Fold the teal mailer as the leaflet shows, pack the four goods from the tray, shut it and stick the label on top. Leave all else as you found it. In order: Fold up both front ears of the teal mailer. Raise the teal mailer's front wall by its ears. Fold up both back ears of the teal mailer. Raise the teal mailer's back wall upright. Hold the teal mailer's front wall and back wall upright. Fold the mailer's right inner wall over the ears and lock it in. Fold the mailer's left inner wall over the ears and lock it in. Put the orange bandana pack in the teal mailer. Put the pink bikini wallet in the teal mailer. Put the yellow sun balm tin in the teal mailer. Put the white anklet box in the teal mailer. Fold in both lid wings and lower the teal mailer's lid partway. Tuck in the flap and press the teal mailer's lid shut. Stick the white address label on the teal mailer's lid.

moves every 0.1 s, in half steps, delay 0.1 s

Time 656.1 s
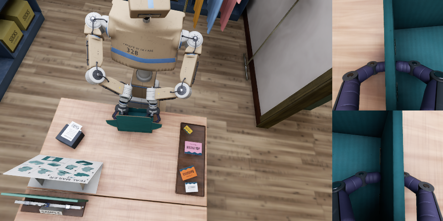C564 R456825377479583448402480506005t500482627i500504631e429731408 L518822375508584447401511502004t500519629i500498630e555736397

L491506503501500492500t500496498i500514490
L490508505501500492500t500498499i500512492
L490512505t500499499i500511493
L490514505501500498500t500501500i500510494
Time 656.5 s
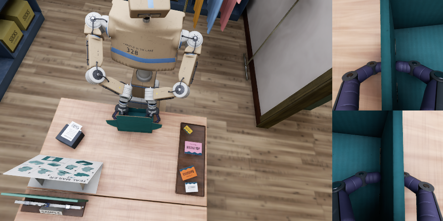C564 R456825377479583448402479506005t500482627i500504631e429731408 L518823375512584447401515502005t500519629i500498630e552736398

L492514506
Rt500500501i500490495 L492516504t500499499i500509495
L492518504i500508496
L492518504
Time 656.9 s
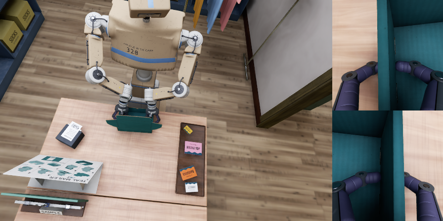C564 R456825377479583448402479506005t500482627i500504631e429731408 L518825375512584448401516502006t500520628i500497629e552737398

hold
Lt500501501
Li500509496
Ri500492496 Li500507497
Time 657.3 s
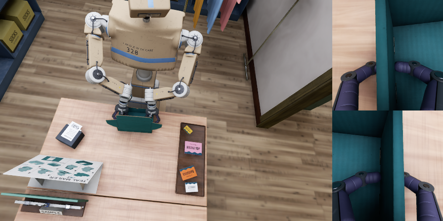C564 R456825377479583448402479506005t500482627i500504631e429731408 L517825375511585449401515503006t500519627i500496630e552736398

Ri500497499 Lt500500501i500503499
Rt500499500i500501500 L494516504497500497500t500501500i500499500
Rt500496500i500503500 Lt500504500i500497500
R503504505498500499500t500493501i500504499 L497512503t500507501i500496500
R507488504499496489500t500485503i500519499 L497494501493498502500t500513501i500482499
R509466503503494480500t500484504i500521498 L497472503493498508500t500514504i500479499
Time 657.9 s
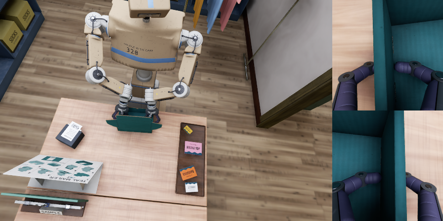C564 R456825377480583448402480506010t500481626i500507631e429731408 L517825376511586450401515504011t500520626i500492631e553736398

R506444508505496472500t500492503i500516499 L499446508501496517500t500506503i500487500e528464478
R503430518511498468500t500504501i500505500 L503426518508498526500t500496502i500496501e550434464
R494426525513498466500t500509500i500499501 L511424525513500530500t500492500e571424465
R487428527515498467500t500508500i500497501 L518426527516500533500t500493500
